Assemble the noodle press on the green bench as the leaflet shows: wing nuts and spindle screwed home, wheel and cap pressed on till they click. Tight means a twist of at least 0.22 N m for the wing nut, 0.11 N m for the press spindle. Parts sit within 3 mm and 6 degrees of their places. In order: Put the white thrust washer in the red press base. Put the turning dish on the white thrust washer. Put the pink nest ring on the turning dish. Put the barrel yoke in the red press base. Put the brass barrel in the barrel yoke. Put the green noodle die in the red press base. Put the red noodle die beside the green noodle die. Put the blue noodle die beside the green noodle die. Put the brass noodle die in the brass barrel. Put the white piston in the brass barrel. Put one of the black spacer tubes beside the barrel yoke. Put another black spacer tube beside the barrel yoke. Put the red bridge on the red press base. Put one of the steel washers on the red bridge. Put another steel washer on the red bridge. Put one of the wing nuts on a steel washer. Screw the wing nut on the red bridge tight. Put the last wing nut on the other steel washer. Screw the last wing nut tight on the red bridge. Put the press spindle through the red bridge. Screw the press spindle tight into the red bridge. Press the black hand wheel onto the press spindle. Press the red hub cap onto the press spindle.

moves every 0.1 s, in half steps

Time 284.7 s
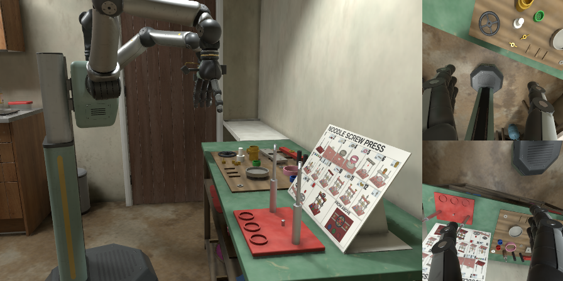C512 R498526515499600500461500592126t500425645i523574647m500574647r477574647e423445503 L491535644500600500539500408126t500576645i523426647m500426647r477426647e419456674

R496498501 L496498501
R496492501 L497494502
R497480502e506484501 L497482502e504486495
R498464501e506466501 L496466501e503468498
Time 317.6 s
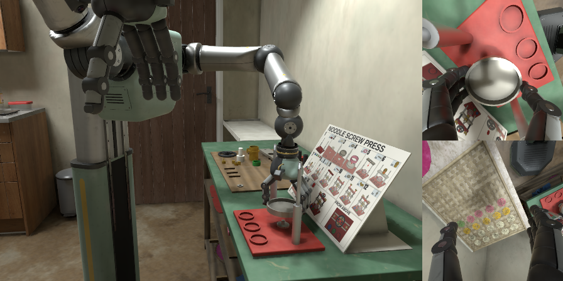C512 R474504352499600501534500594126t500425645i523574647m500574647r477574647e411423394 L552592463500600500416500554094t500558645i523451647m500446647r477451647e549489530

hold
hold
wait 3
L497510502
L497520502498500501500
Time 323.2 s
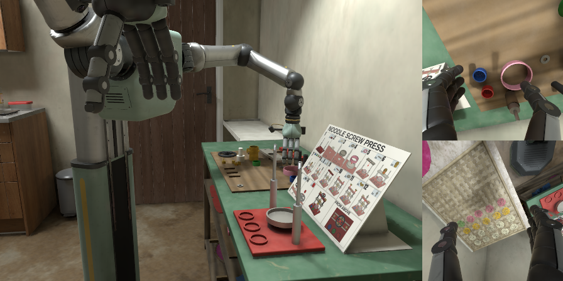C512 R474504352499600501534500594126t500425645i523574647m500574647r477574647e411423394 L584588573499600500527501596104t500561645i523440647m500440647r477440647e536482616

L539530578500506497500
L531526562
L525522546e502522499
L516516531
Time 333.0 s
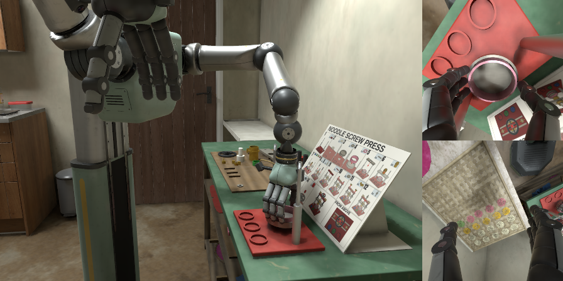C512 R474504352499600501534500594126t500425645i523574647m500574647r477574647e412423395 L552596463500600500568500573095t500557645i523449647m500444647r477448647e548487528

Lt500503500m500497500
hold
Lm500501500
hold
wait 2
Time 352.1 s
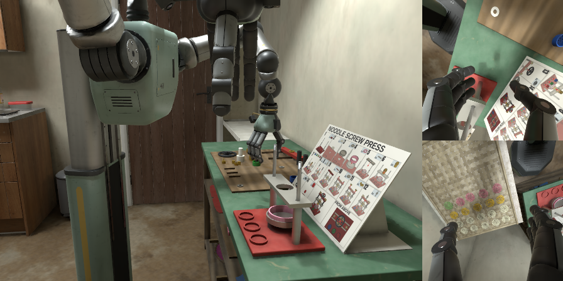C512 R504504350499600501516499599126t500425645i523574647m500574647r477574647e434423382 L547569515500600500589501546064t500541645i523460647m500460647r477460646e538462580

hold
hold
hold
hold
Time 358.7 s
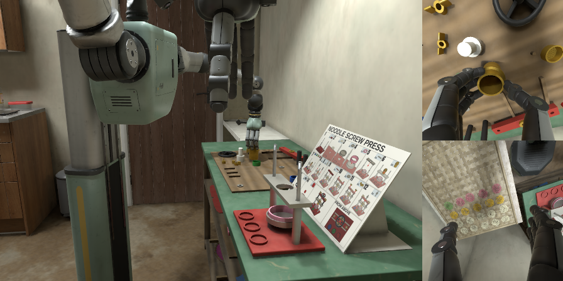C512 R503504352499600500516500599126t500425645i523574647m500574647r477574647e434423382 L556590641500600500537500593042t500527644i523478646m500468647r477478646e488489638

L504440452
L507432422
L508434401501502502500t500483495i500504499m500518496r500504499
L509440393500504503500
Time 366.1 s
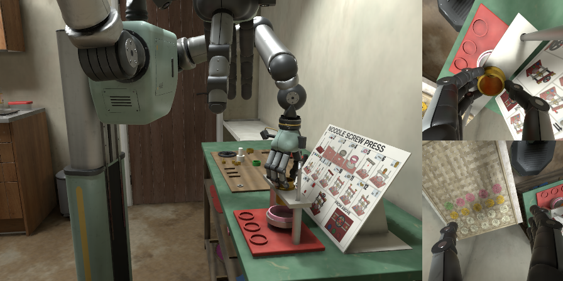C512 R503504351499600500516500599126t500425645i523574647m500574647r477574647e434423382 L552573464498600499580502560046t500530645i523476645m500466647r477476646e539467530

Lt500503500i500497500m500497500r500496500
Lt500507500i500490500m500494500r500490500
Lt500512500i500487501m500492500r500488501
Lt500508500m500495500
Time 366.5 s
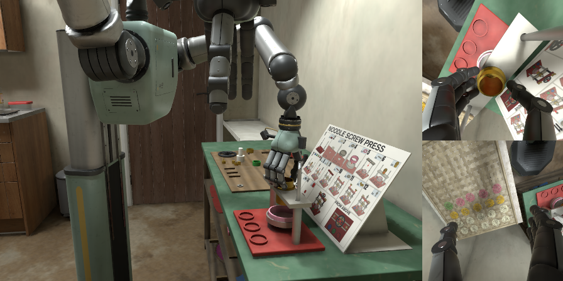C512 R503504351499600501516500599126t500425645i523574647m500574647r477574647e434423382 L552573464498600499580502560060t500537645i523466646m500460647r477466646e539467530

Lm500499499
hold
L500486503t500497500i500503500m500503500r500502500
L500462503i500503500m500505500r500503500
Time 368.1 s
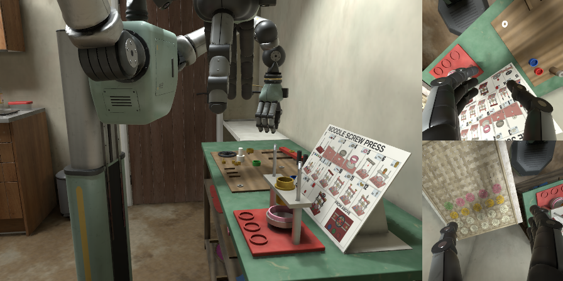C512 R503504351499600501516500599126t500425645i523574647m500574647r477574647e434423382 L552545522500600499556501583052t500535645i523466646m500466647r477466647e530448587

L500522620501472502500
L501528617501472502500
L501536617502470499500
L499542616502470499500
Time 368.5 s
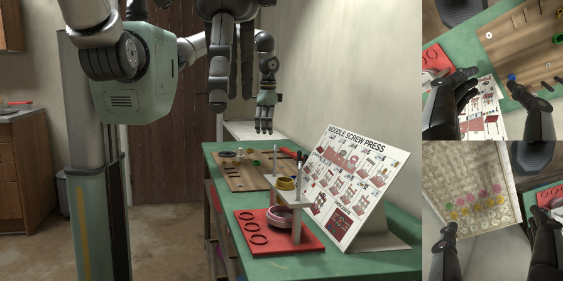C512 R503504351499600501516500599126t500425645i523574647m500574647r477574647e434423382 L552552548500600499536501593052t500535645i523466646m500466647r477466647e521456608

L500548613501472502500e454542569
L500552610500474500500
L502554606502476499500
L502558606502476499500
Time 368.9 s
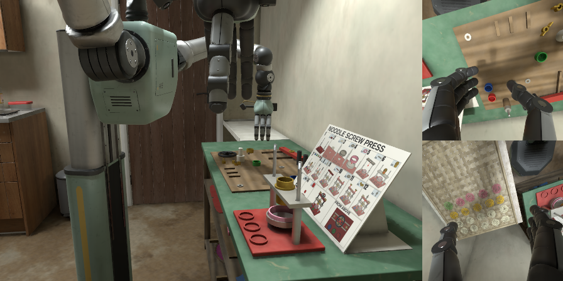C512 R503504351499600501516500599126t500425645i523574647m500574647r477574647e434423382 L553564572500600499517501598052t500535645i523466646m500466647r477466647e509467624

L503562603502478499500
L501566602502480499500
L502564599500484500500e462556529
L503564598500486500500e465556524
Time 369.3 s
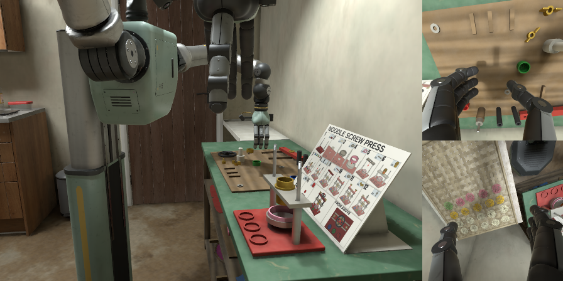C512 R503504351499600501516500599126t500425645i523574647m500574647r477574647e434423382 L554577592499600499504501600052t500535645i523466646m500466647r477466647e499479633

L503564593502490499500e472548519
L502560586e478536514
L501550574502498499500
L503540558
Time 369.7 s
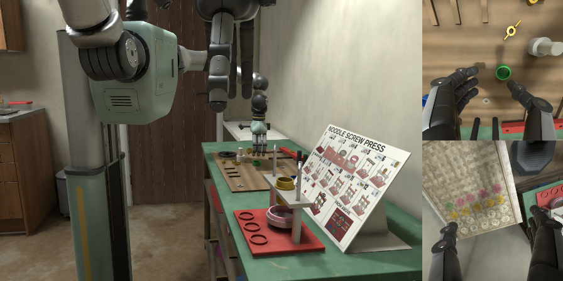C512 R503504351499600500516500599126t500425645i523574647m500574647r477574647e434423382 L555592613499600500499500600052t500535645i523466646m500466647r477466647e494487636

L501528542
L499518526
L498508514
L498502504
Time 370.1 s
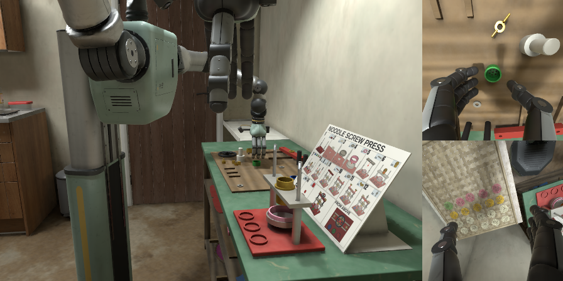C512 R503504351499600500516500599126t500425645i523574647m500574647r477574647e434423382 L556595618499600500499500600052t500535645i523466646m500466647r477466647e493489636

hold
hold
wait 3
L498498497
hold
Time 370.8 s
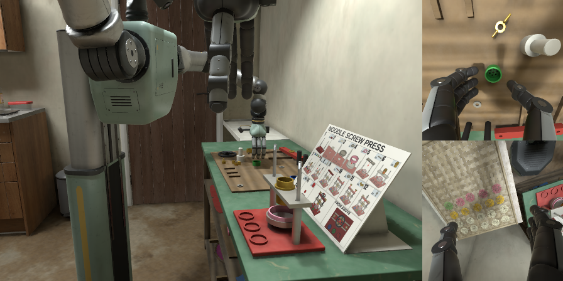C512 R503504351499600500516500599126t500425645i523574647m500574647r477574647e434423382 L555595618500600500499500600052t500535645i523466646m500466647r477466647e493489636

hold
L499498498
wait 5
L498514504
L498530504
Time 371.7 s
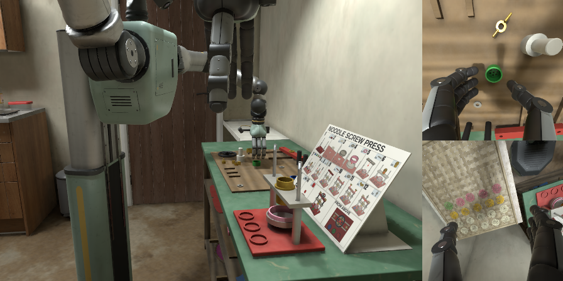C512 R503504351499600500516500599126t500425645i523574647m500574647r477574647e434423382 L556597618500600500499500600052t500535645i523466646m500466647r477466647e494489636

L498536504
L500534503t500499500i500502500m500502500r500502500
L498524501t500495500i500505500m500505500r500506500
L497514500t500492500i500508500m500509500r500509500e500514497
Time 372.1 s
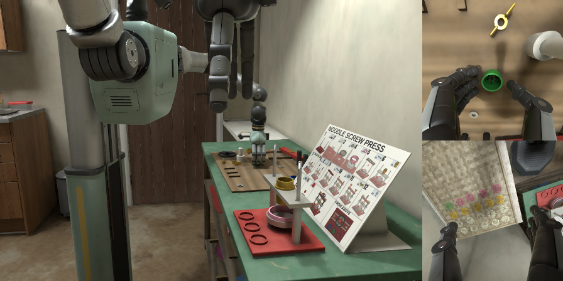C512 R503504351499600500516500599126t500425645i523574647m500574647r477574647e434423382 L556604618499600500499500600050t500534645i523468647m500467647r477468647e497490634

Li500505500m500505500r500506500e500510500
Li500505500m500505500r500506500
L500498500t500495500i500505500m500505500
Lt500497500i500502500m500502500
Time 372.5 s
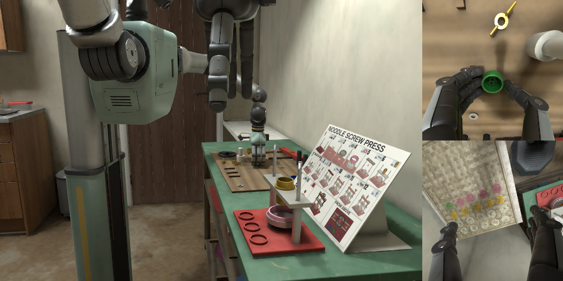C512 R503504351499600500516500599126t500425645i523574647m500574647r477574647e434423382 L556605618500600500499500600037t500528645i523475647m500473647r477475647e496492635

Lt500492498i500503499m500504499r500503499
Lt500488496i500504498m500507498r500505498
Lm500508498r500505498
Lt500489497i500505499m500511497r500505499
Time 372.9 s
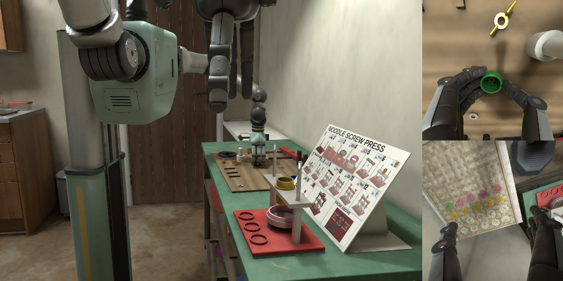C512 R503504351499600500516500599126t500425645i523574647m500574647r477574647e434423382 L556605618500600500499500600035t500524644i523479645m500472647r477480645e496492635

Lt500491498m500512497
Lm500513497
Lt500491498m500514497r500502500
Lt500490497i500502500
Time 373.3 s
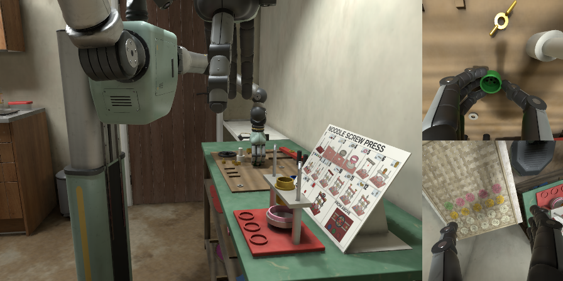C512 R503504351499600500516500599126t500425645i523574647m500574647r477574647e434423382 L556605618500600500499500600034t500524644i523481645m500472647r477483645e496492635

L497496500
L496476495
L496454485
L490442453
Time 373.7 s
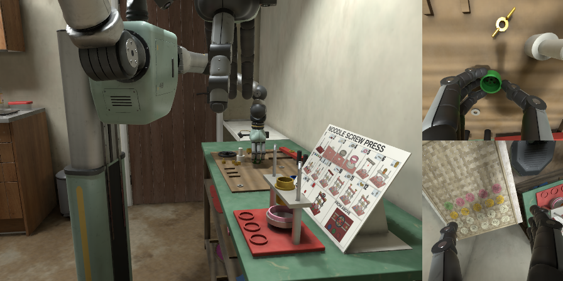C512 R503504351499600500516500599126t500425645i523574647m500574647r477574647e434423382 L555602618500600500499500600034t500524644i523482645m500472647r477483645e494491635

L483438420
L480446400t500491498m500514497
L477456390
L476462385
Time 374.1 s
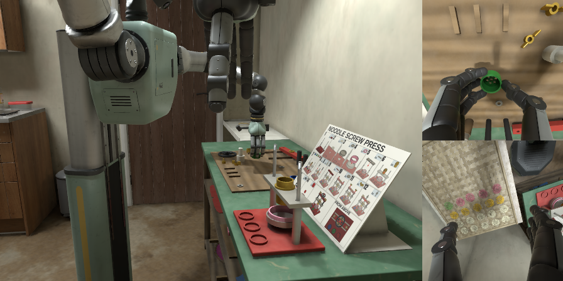C512 R503504351499600500516500599126t500425645i523574647m500574647r477574647e434423382 L551589596500600500499500600034t500524644i523482645m500472647r477483645e496489635

L476468385t500491498i500501500e550482473
L475472384t500492498m500511498
L475472384500498500500i500500501m500510498r500499500
L475474384t500493498
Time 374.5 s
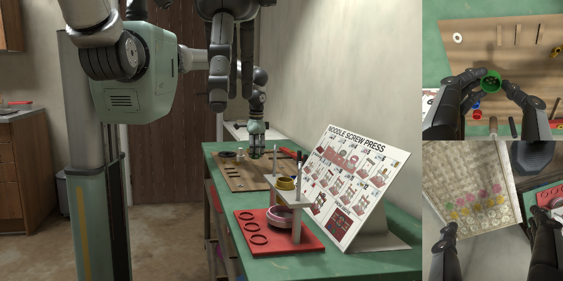C512 R503504351499600500516500599126t500425645i523574647m500574647r477574647e434423382 L546582571500600501499499600035t500524645i523482645m500472647r477483645e508486628

L477476382t500494498m500510498e579478438
L477476382t500495499e582462423
L478476384t500496499i500499499m500509498r500499500e580462410
L478478384e575468401
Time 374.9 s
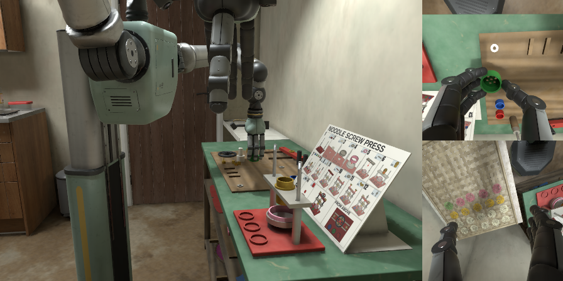C512 R503504351499600500516500599126t500425645i523574647m500574647r477574647e434423382 L541577545500600500498500600035t500524645i523482646m500472647r477482645e526479611

L478478384t500496499i500498500m500510498e567462390
L479480383m500511497e558466381
L479482383500498500500t500494498i500500501m500512497e550480380
L479482383i500501500r500501500e539482383
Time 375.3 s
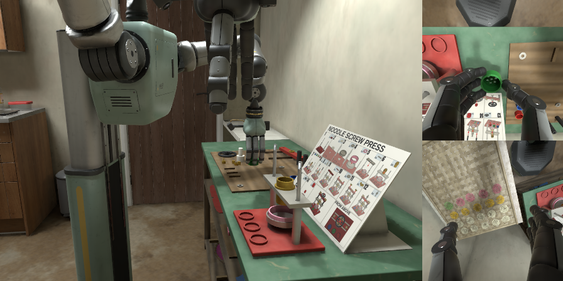C512 R503504351499600500516500599126t500425645i523574647m500574647r477574647e434423382 L536573519500600501498499600035t500525645i523480646m500473647r477482645e539472585

L481482382t500492498e526468375
L482484383e516472378
L482488383e508492381
L482498383t500493498e502506383
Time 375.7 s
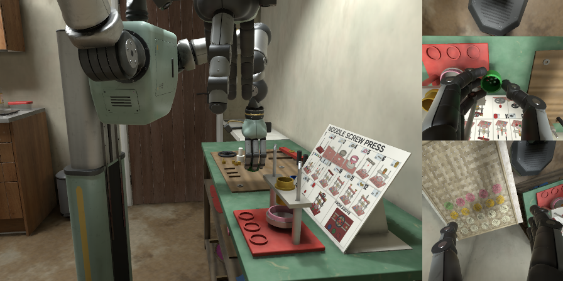C512 R503504351499600500516500599126t500425645i523574647m500574647r477574647e434423382 L532570492500600501497499600035t500524645i523481646m500472647r477483645e543467557

L483510385e496516385
L484532392e491532389
L483556405e488544401
L488574431
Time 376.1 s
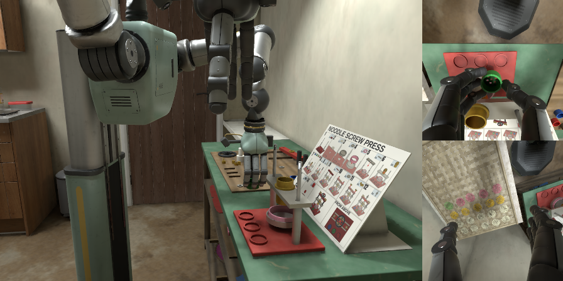C512 R503504351499600500516500599126t500425645i523574647m500574647r477574647e434423382 L529575470499600501497499600035t500524645i523481646m500473647r477483645e542474532

L494580459498500497500
L497574480
Re504500499 L498560494e498554487
L498542501
